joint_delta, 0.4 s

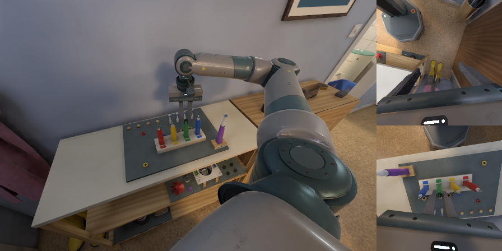R joints 83 71 -75 123 -88 98 -89, 472 -391 154, 0 0 -100, 63 78 0, 20. L joints -17 118 17 113 114 -78 29, 470 479 257, 0 0 -100, 0 100 0, 128. Torso joints 705. Base. Head -44 44. Camera 113 -57 594, 51 -50 -70, -70 -72 0

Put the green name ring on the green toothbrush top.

R496501499500496496498480 B500500500
